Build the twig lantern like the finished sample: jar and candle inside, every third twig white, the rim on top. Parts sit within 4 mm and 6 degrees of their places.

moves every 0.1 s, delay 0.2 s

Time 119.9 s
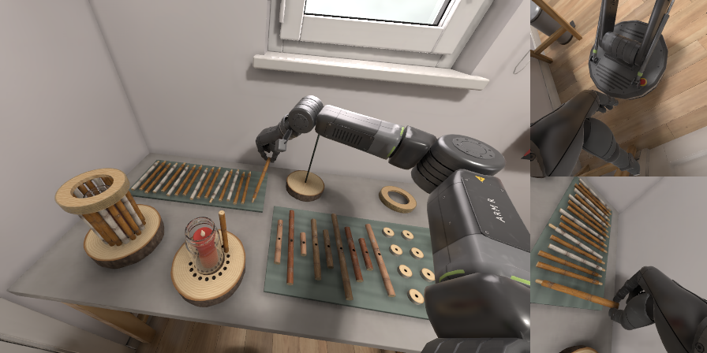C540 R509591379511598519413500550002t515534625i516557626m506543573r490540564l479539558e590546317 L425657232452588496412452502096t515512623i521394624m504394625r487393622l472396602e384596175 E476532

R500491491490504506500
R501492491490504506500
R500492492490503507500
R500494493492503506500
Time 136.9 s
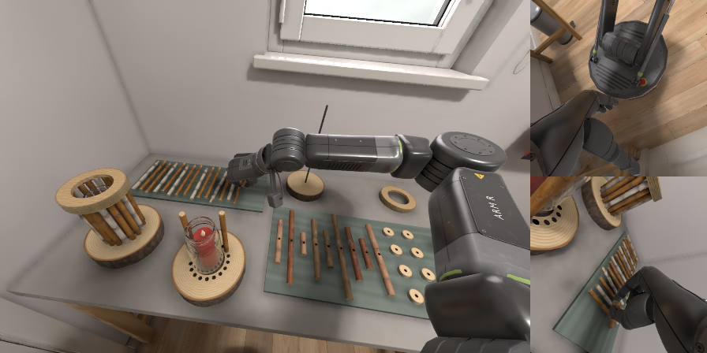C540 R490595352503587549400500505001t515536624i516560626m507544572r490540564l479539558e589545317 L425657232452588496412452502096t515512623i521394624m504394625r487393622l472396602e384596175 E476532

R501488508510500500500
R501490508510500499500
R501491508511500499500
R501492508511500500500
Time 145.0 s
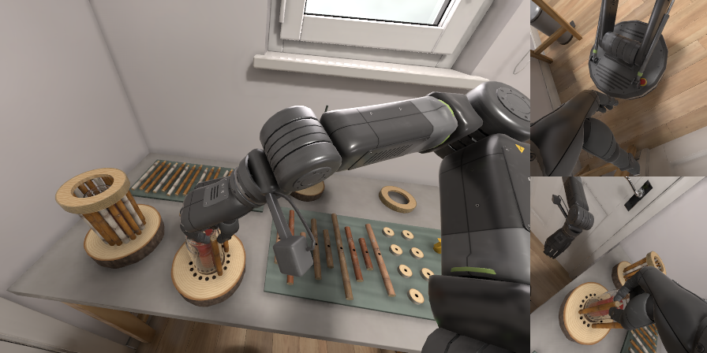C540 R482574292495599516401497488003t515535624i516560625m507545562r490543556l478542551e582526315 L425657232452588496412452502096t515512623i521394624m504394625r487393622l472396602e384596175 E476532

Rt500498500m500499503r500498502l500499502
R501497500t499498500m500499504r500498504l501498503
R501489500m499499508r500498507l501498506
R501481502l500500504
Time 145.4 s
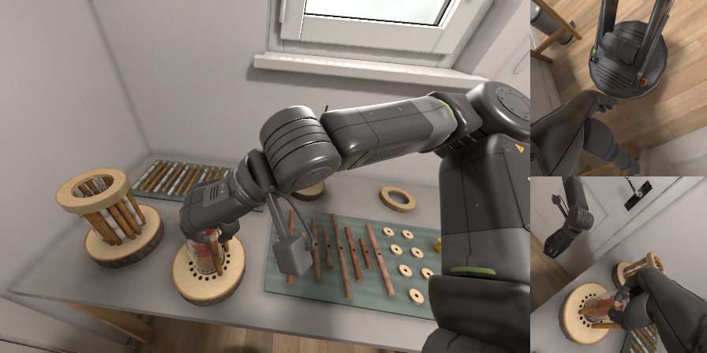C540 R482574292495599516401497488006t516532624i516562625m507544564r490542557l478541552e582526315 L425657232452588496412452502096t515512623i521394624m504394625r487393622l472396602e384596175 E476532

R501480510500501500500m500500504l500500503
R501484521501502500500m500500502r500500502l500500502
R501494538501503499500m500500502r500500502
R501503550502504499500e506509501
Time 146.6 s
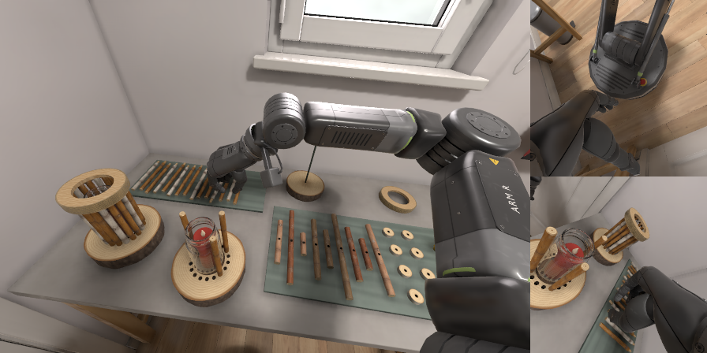C540 R483584334499598522400499500007t515531624i516562626m506543574r490540566l479539559e584538318 L425657232452588496412452502096t515512623i521394624m504394625r487393622l472396602e384596175 E476532

R502538543503505499500
R501537538502504500500
R500534525502503500500
R501528512e496510503
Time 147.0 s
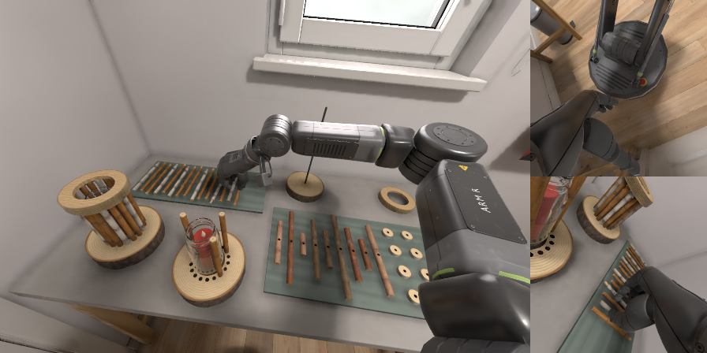C540 R483600352502597525400500506007t515531624i516562626m506543574r490540566l479539559e580546321 L425658232452588496412452502096t515512623i521394624m504394625r487393622l472396602e384596175 E476532

R501516503501500500500
R501505500
hold
hold
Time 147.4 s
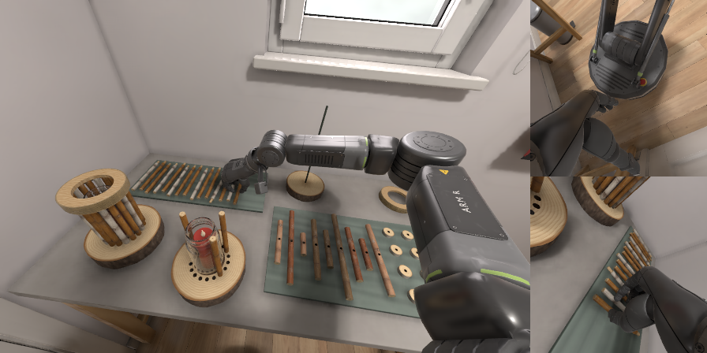C540 R484609357503597525400501507007t515531624i516562626m506543574r490540566l479539559e579548322 L425657232452588496412452502096t515512623i521394624m504394625r487393622l472396602e384596175 E476532

R500499499
hold
hold
R500499499
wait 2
R500499500
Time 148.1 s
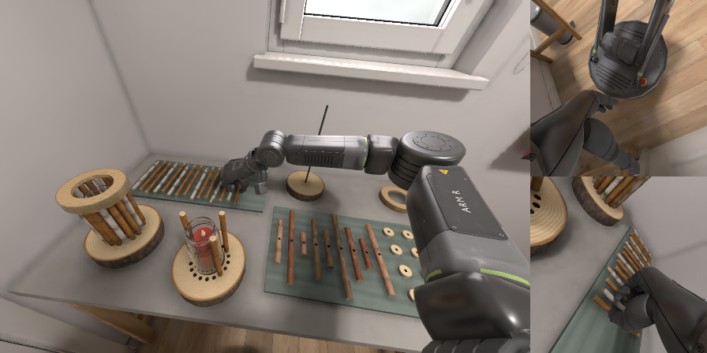C540 R483609357502597526400500507007t515531624i516562626m506543574r490540566l479539559e579548322 L425657232452588496412452502096t515512623i521394624m504394625r487393622l472396602e384596175 E476532

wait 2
R501506496
R501513494
R502515494
R502511496
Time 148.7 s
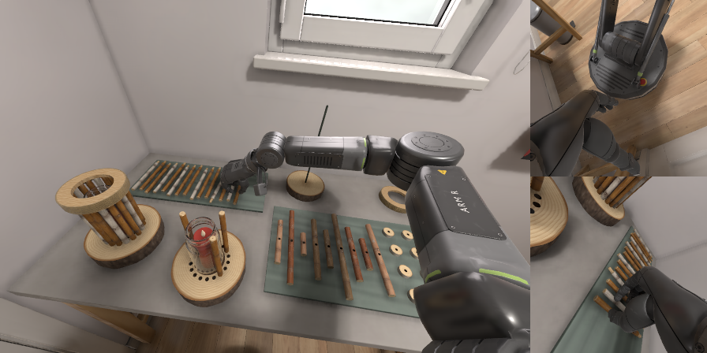C540 R483612356502597526400501507007t515531624i516562626m506543574r490540566l479539559e579549322 L425657232452588496412452502096t515512623i521394624m504394625r487393622l472396602e384596175 E476532

hold
hold
hold
Rt500505500i500495500
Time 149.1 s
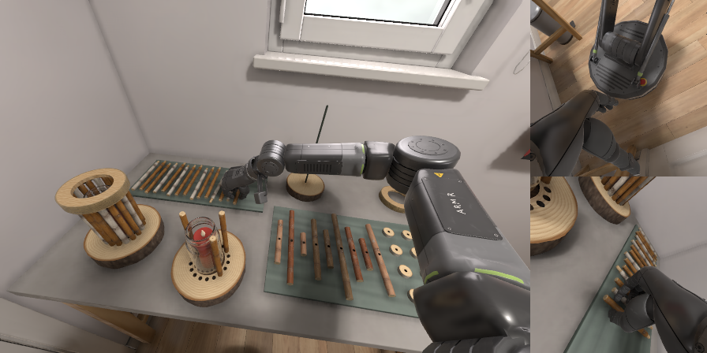C540 R483615355502597526400500507006t515531624i516562625m506543574r490540566l479539559e579550322 L425657232452588496412452502096t515512623i521394624m504394625r487393622l472396602e384596175 E476532

hold
R501500499t500505500i500495500
Rt500505500i501494500
Rt500505500i501496500
Rt501503499i501496499m500500499
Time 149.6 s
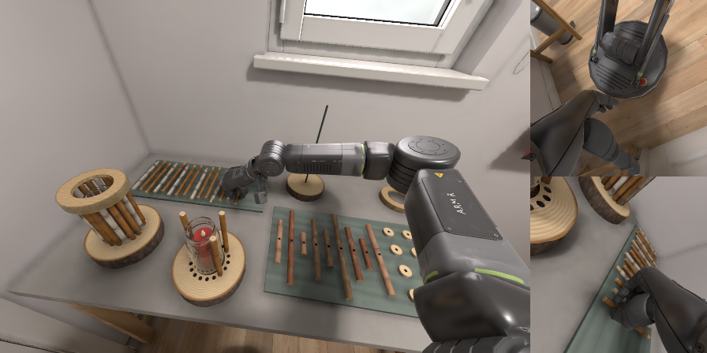C540 R483615355502597526400500507000t515536625i516557626m506543574r490540566l479539559e579550322 L425657232452588496412452502096t515512623i521394624m504394625r487393622l472396602e384596175 E476532

R500500496m500500497r500501498l500501498
R500500489r500500497
R499500483m500500497l501500498
R499499481m500500498r500500498l501500498
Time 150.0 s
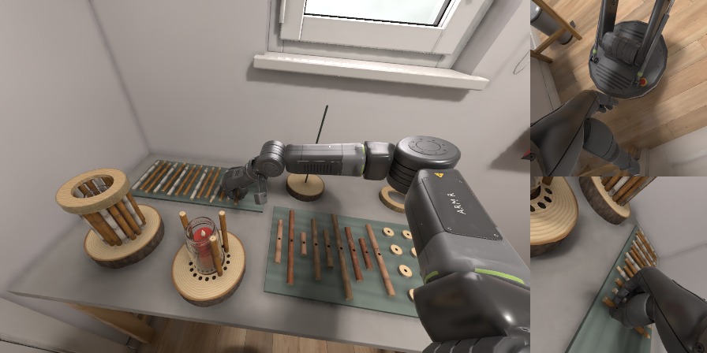C540 R483615354502597526400500507000t515536624i516556626m506544572r490540565l478539558e579550322 L425657232452588496412452502096t515512623i521394624m504394625r487393622l472396602e384596175 E476532

R499499484
R500499490
R500500495t500501499i500499499
Rt500499500i500501500r500500501l500500501
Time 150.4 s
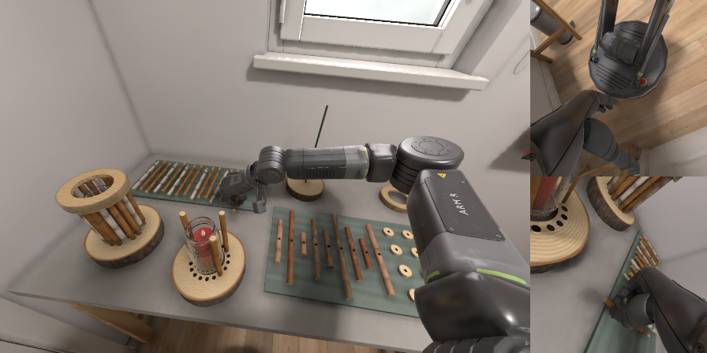C540 R483615348502597526400501507000t515536624i516556626m506544570r490540562l479540556e580550321 L425657232452588496412452502096t515512623i521394624m504394625r487393622l472396602e384596175 E476532

hold
Rt500498500i500502500
Rt501497500i500503500
Rt500497500i499503500
Rt500495500i499505500m500500502r500500501l500500501
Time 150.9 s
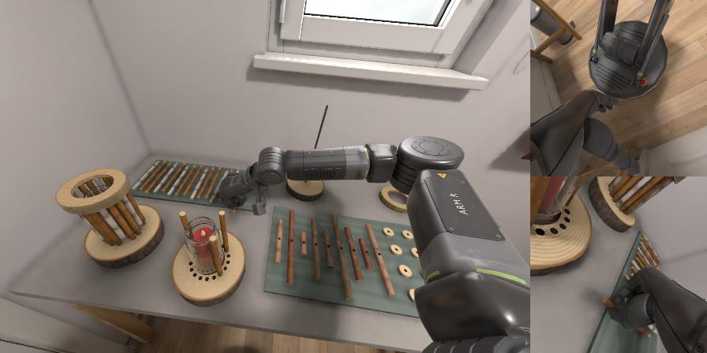C540 R483615347502597526400501507002t515534624i516558626m506544570r490540563l479540557e580550321 L425657232452588496412452502096t515512623i521394624m504394625r487393622l472396602e384596175 E476532

Rt500498500r500500502
Rm500500502l500500502
Ri500501500m500500502
R501498496r500500501
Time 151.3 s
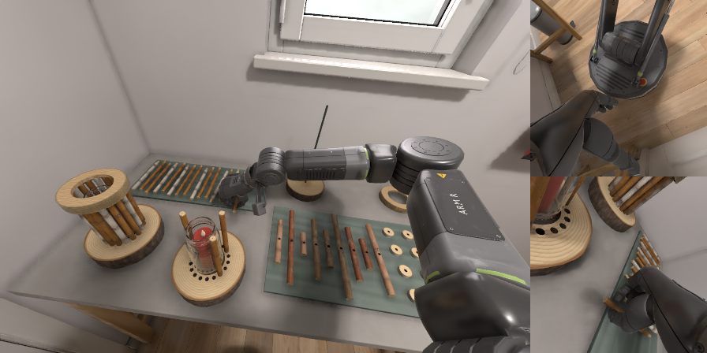C540 R483615347502597526400501507007t515531624i515562625m506544572r490540565l479539558e580550321 L425657232452588496412452502096t515512623i521394624m504394625r487393622l472396602e384596175 E476532

R500498490m500500502
R500499488e502497499
R500502492e500498500
R500503497
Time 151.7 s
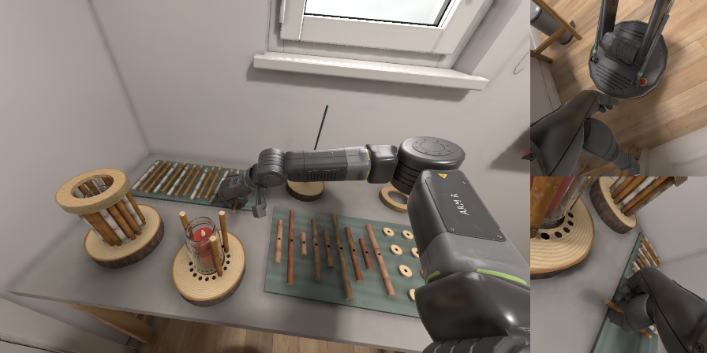C540 R483615344502597526400500507007t515531624i516562625m506544574r490540566l479539559e581550321 L425657232452588496412452502096t515512623i521394624m504394625r487393622l472396602e384596175 E476532

R500504499
hold
hold
hold
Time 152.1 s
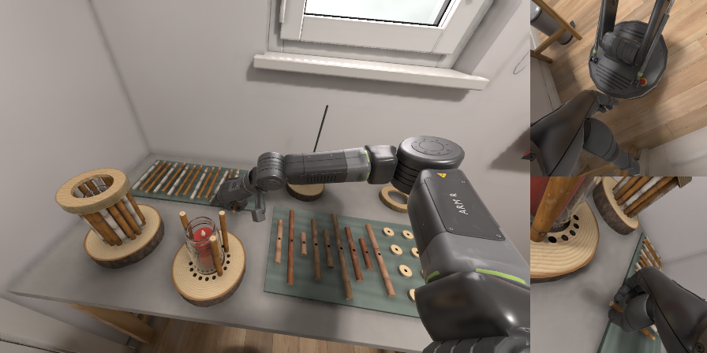C540 R483616344502597526400500507007t515531624i516562625m506544574r490540566l479539559e581550321 L425657232452588496412452502096t515512623i521394624m504394625r487393622l472396602e384596175 E476532

hold
R501500500t500502500i500497500
Rt500504500i500495500
Rt500504500i500495500
Rt500504500i501495500
Rt499500500i500498500
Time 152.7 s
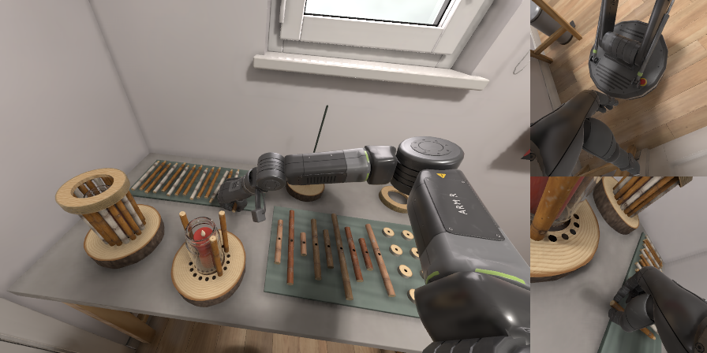C540 R483617344502597526400500507003t515534624i516559626m506544574r490540566l479539559e581550321 L425657232452588496412452502096t515512623i521394624m504394625r487393622l472396602e384596175 E476532

Rt500501499i500497499m500500499r500500499
Ri500498499m500500498l500500499
R500496500r500500498
R500492500501500500500m500500498
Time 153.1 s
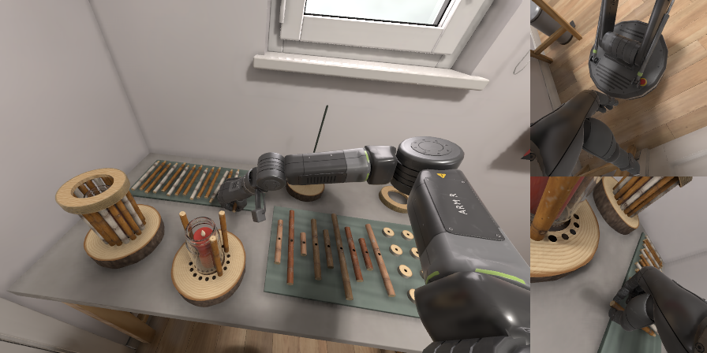C540 R483617344502597526400500507003t515533624i516558626m507544574r491540565l479539559e581550321 L425657232452588496412452502096t515512623i521394624m504394625r487393622l472396602e384596175 E476532

R500486501503500500500l501500499
R501481502504500500500t501502500
R501478503504500500500
R501479504504500500500
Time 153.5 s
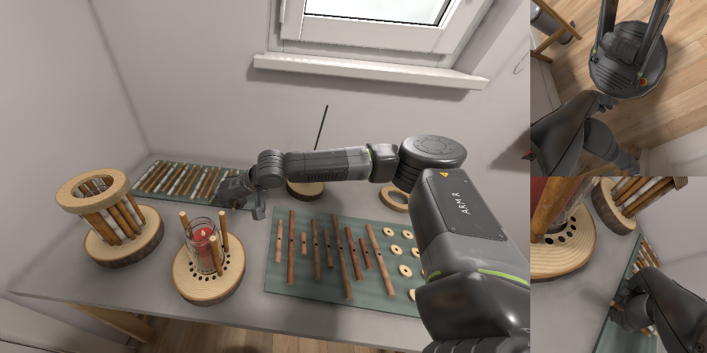C540 R483612345502596529400500507003t515533624i516558626m507544572r491540564l479539558e581548321 L425657232452588496412452502096t515512623i521394624m504394625r487393622l472396602e384596175 E476532

R501479505505500500500
R501480506506500499500
R501481506506500499500
R501482506506500499500e499491499
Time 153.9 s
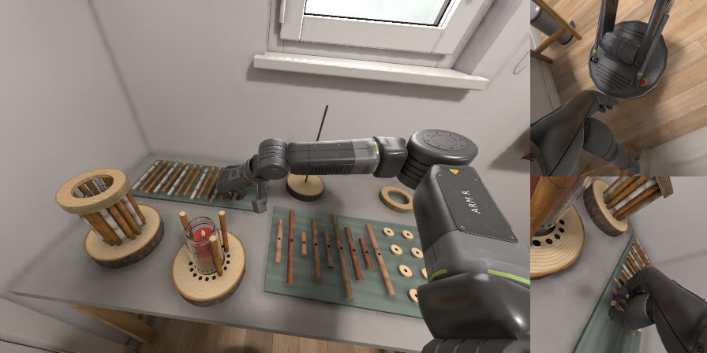C540 R483604347503594535400500507003t515533624i516558626m507544572r491540564l479539558e582545320 L425657232452588496412452502096t515512623i521394624m504394625r487393622l472396602e384596175 E476532

R501483507507500500500e502490498
R501484508508500500500
R501486508508500499500
R501486508508500499500
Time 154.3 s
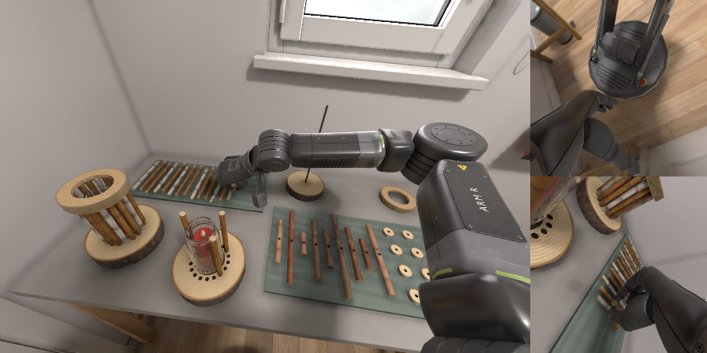C540 R483598350503591542400500507003t515533624i516558626m507544572r491540564l479539558e582543320 L425657232452588496412452502096t515512623i521394624m504394625r487393622l472396602e384596175 E476532

R501487508509500499500
R501487508509500500500
R501488508510500500500
R502489508510500499500
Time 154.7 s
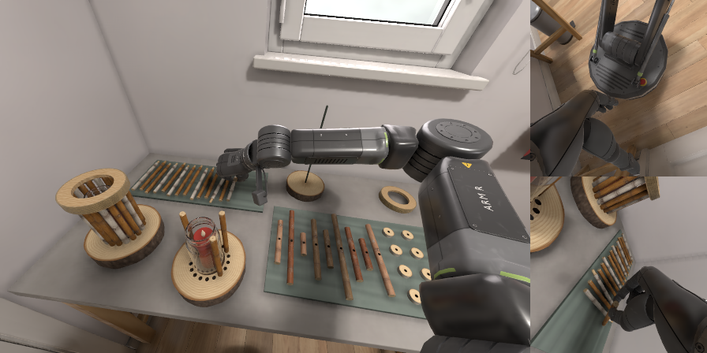C540 R483592354504584554400500507003t515533624i516558626m507544572r491540564l479539558e582541320 L425657232452588496412452502096t515512623i521394624m504394625r487393622l472396602e384596175 E476532

R502491508511500499500
R501491508511500499500
R501492507511500499500
R501493506511500499500
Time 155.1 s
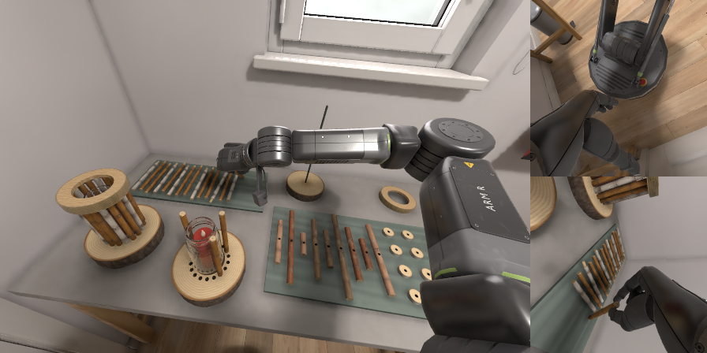C540 R484589358505577564400500507003t515533624i516558626m507544572r491540564l479539558e582540320 L425657232452588496412452502096t515512623i521394624m504394625r487393622l472396602e384596175 E476532

R501496504
R500498502503500500500
hold
hold
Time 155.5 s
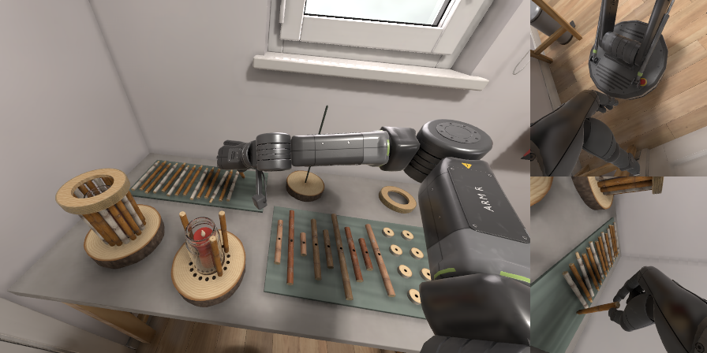C540 R484586361506568573400500507003t515533624i516558626m507544572r491540564l479539558e582541320 L425657232452588496412452502096t515512623i521394624m504394625r487393622l472396602e384596175 E476532

R501499499
hold
hold
R502499499
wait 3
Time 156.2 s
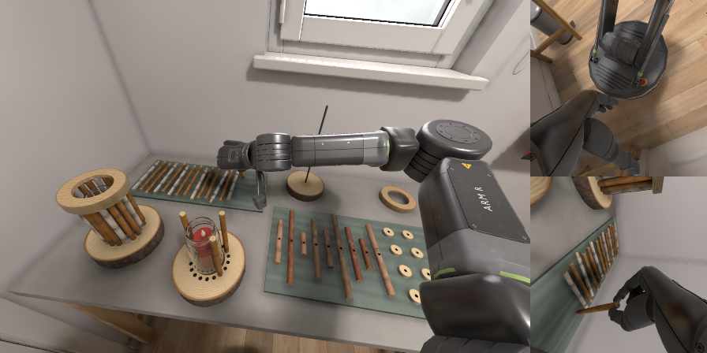C540 R484587361506568573400500507003t515533624i516558626m507544572r491540564l479539558e583541320 L425657232452588496412452502096t515512623i521394624m504394625r487393622l472396602e384596175 E476532

Rt500504499i501497499
R500497499t500508498i501493498m500500498r499501498l500500499
R499489499495500501500t501512496i502490496m500500497r500500497l500500498
R496479498490500501500m500500497
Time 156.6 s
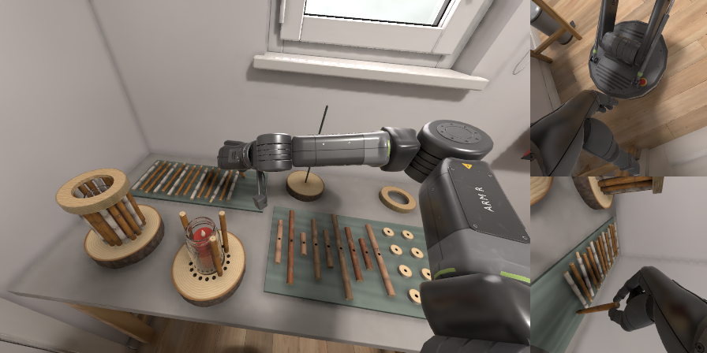C540 R484586360506568573400500507002t515534624i516557625m507544571r490540563l479540558e583541320 L425657232452588496412452502096t515512623i521394624m504394625r487393622l472396602e384596175 E476532

R493473493488500502500i502489496m500500497r500500497l500500498e494480498
R489473485487500502500m500500497r500500497l501501498e492478499
R486477476487500501500t501510497m500500497l501501498
R483480470487499501500m500500497r500501497l500501498
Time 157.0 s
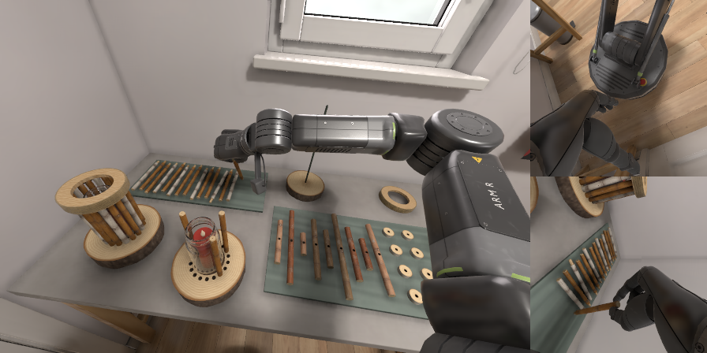C540 R481578357504579562400499507000t515535624i516557625m507544568r490540560l479540555e581534319 L425657232452588496412452502096t515512623i521394624m504394625r487393622l472396602e384596175 E476532

R483484467486500501500
R482485467486500502500m500500497l500500498
R482486467487500502500
R482487468487500502500m500501498r499501499l500501498
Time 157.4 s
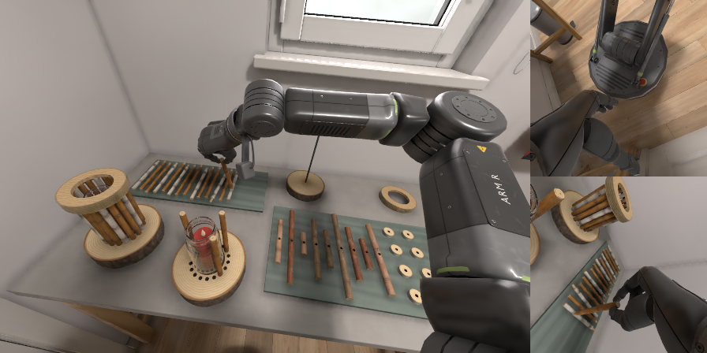C540 R474572344503589546400499507000t515535624i517557625m507544564r490541557l479541553e575529319 L425657232452588496412452502096t515512623i521394624m504394625r487393622l472396602e384596175 E476532

R482488468487500502500e483491501
R482489467487500501500e484489500
R483491467488500501500
R483493466489500501500
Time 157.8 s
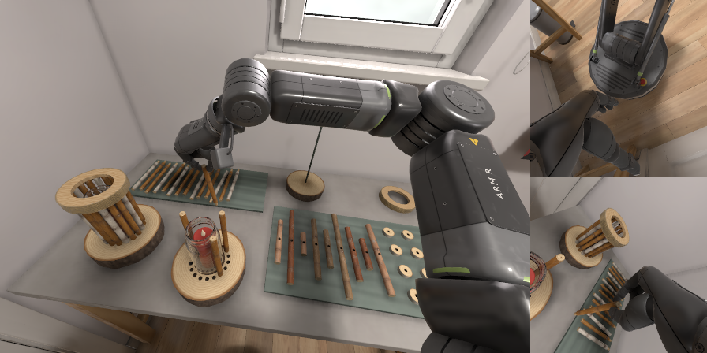C540 R467568331501596529400498507001t515535624i517557625m507545563r490542556l478542551e568526320 L425657232452588496412452502096t515512623i521394624m504394625r487393622l472396602e384596175 E476532

R483496463493500501500
R483499457
R483500454
R485500453e475485495
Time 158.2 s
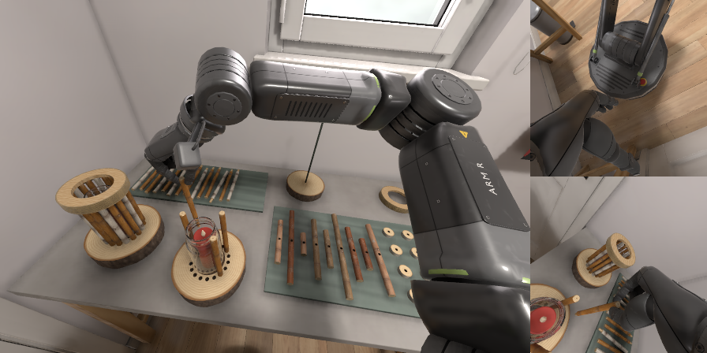C540 R460566318500598519400498508001t515535624i517557625m507545563r490542556l478542551e563524320 L425657232452588496412452502096t515512623i521394624m504394625r487393622l472396602e384596175 E476532

R492500453e481483493
R502501453499500501500e488484492
R515503458e501488494
R525504463
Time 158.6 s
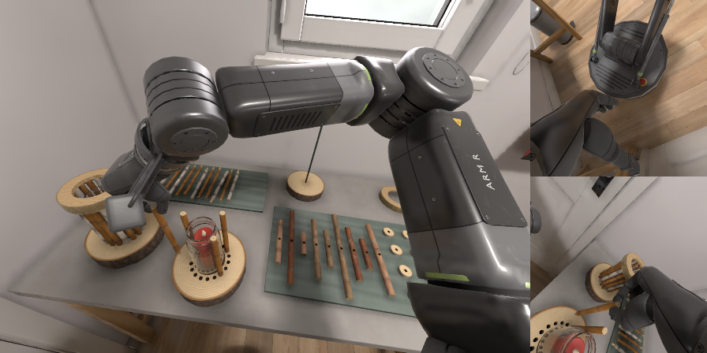C540 R456567297500598519400498508001t515535624i517557625m507545563r490542556l478542551e553516317 L426657232452588496412452502096t515512623i521394624m504394625r487393622l472396602e385596175 E476532

R527505472
R523504479
R514502489
R506500496
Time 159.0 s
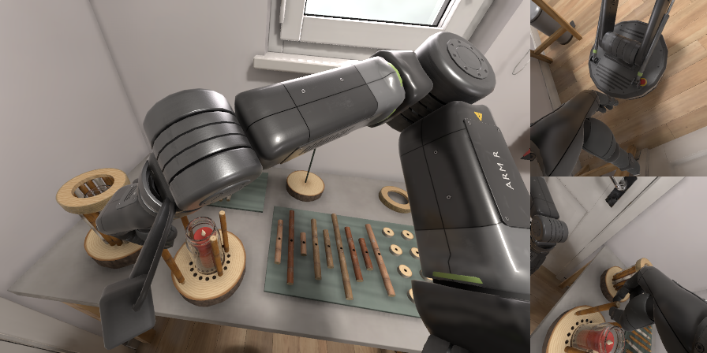C540 R465569285499598519400497508001t515535624i517557625m507545563r490542556l478542551e556514316 L425657232452588496412452502096t515512623i521394624m504394625r487393622l472396602e384596175 E476532

hold
hold
Rt502511497r500501499
hold
hold
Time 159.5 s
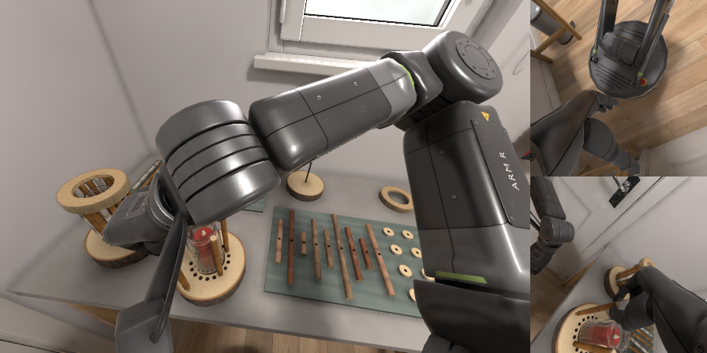C540 R466569284499598519400498508001t515535624i517557625m507545563r490542556l478542551e557514316 L425657232452588496412452502096t515512623i521394624m504394625r487393622l472396602e384596175 E476532

hold
hold
R510500502
R520501504501500501500
R526502507501500502500
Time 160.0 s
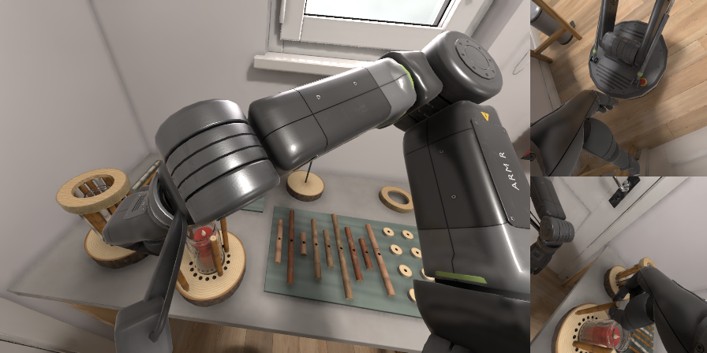C540 R466569284499598519400498507001t516535624i517557625m507545563r490543556l478542551e558514316 L425657232452588496412452502096t515512623i521394624m504394625r487393622l472396602e384596175 E476532

R524502508501500502500e530507499
R515501511
R506500512
R500500509
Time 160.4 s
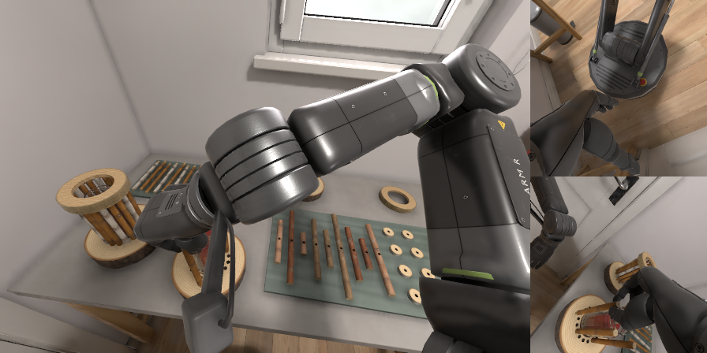C540 R474570286497598520400496508001t516535624i517557625m507545563r490543556l478542551e567517316 L425657232452588496412452502096t515512623i521394624m504394625r487393622l472396602e384596175 E476532

hold
hold
hold
hold
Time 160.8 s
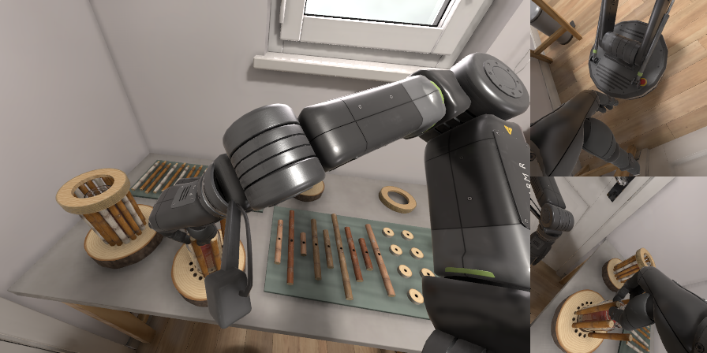C540 R475570290497598520400496507001t516535624i517557625m507545563r490543556l478542551e570518316 L425657232452588496412452502096t515512623i521394624m504394625r487393622l472396602e384596175 E476532

hold
R501500500
R500501500
R500502500
R500503500
R501503500
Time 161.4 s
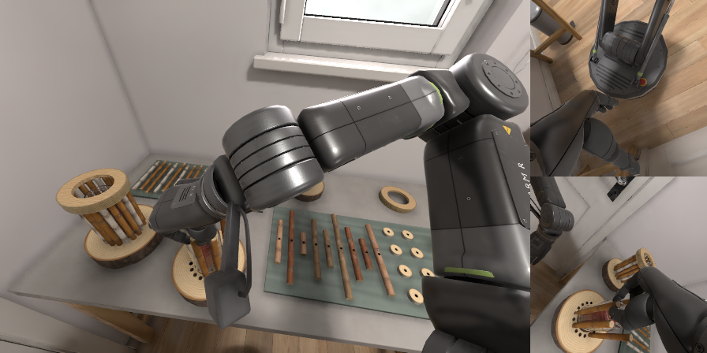C540 R475571290497598520400496507001t516535624i517557625m507545563r490543556l478542551e570518316 L425657232452588496412452502096t515512623i521394624m504394625r487393622l472396602e384596175 E476532

R501503499
hold
R501500500
hold
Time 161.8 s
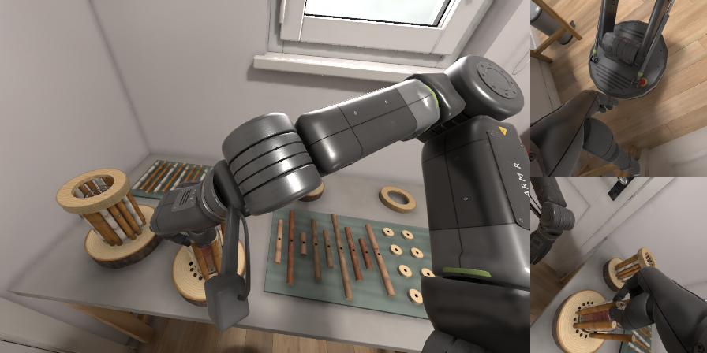C540 R475572289497598520400496507001t516535624i517557625m507545563r490543556l478542551e570519317 L425657232452588496412452502096t515512623i521394624m504394625r487393622l472396602e384596175 E476532

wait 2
R501502500
R501505500
R501505500
R501503500t502508498i501492498
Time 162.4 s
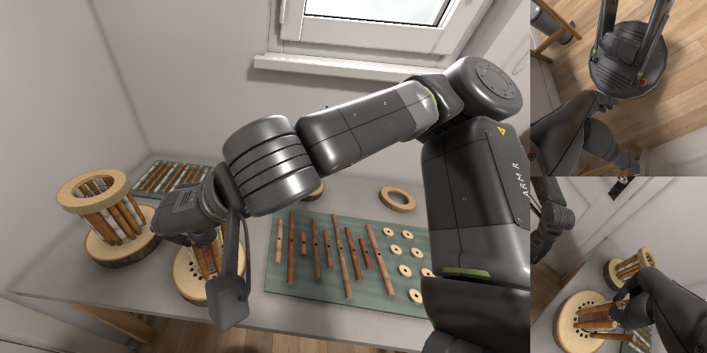C540 R475573290497598520400496507001t516535624i517557625m507545563r490543556l478542551e570520317 L425657232452588496412452502096t515512623i521394624m504394625r487393622l472396602e384596175 E476532

Rt500503499i500497499
Rt500499500i500501500
Rt500499500
Rt500498500i500502500
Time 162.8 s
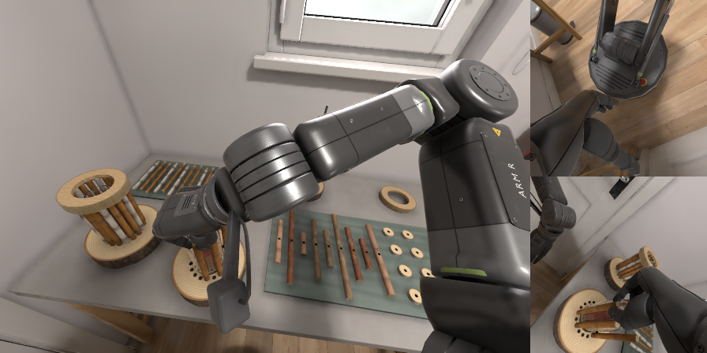C540 R475574290497598520400496507002t516534624i516558626m507545563r490543556l478542551e569520317 L425657232452588496412452502096t515512623i521394624m504394625r487393622l472396602e384596175 E476532

Rt500498500i500502500
Rt500498500
Rt500499500i500502500m500500502r500499502l500499501
R501498499i499502500m500499505r500499504l500498504
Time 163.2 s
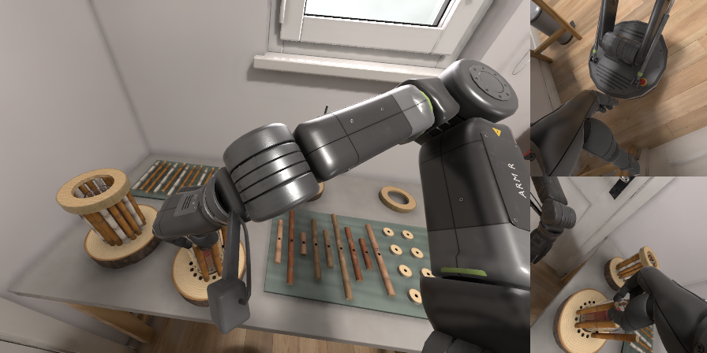C540 R475574290497598520400496507006t516532624i516560626m507545563r490543556l478542551e569520317 L425657232452588496412452502096t515512623i521394624m504394625r487393622l472396602e384596175 E476532

R501490499t499500500m500497506r500498507l501498506
R500482501t499499500m500500505l500500504
R501479509m500500503l501500502
R502483520501500500500m500500502r500500502l500500502
R502490536m499500502r500500502e516507499
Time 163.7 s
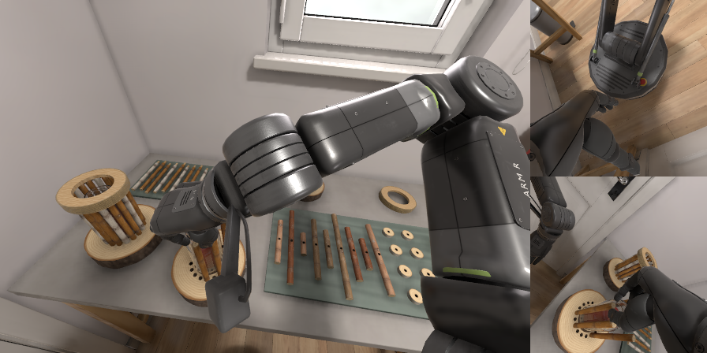C540 R475571290497598520400496507006t515532624i516562626m507543568r490541562l478540556e570519316 L425657232452588496412452502096t515512623i521394624m504394625r487393622l472396602e384596175 E476532

R502497548501500499500m499500502r500500502
R503502555501500499500m500500502r500500502l500500502
R503506556501500499500m500500502r500500502
R503511555502500499500m500500502l501500501
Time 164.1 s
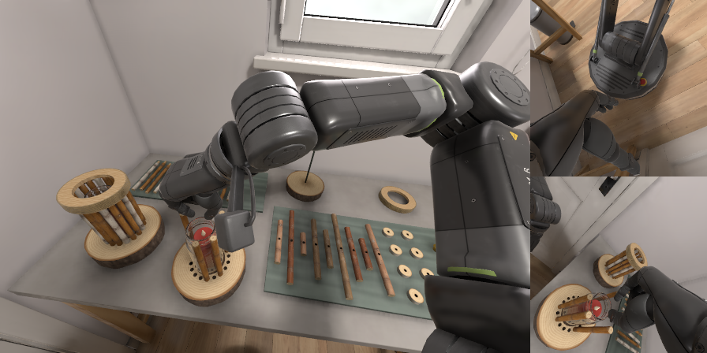C540 R475567302498598521400496507007t515531624i515562626m506543571r490540564l478540558e575521316 L425657232452588496412452502096t515512623i521394624m504394625r487393622l472396602e384596175 E476532

R503517553m500500502e505516504
R503525551502500499500m500500502l501499501
R502530548
R502535544502500499500
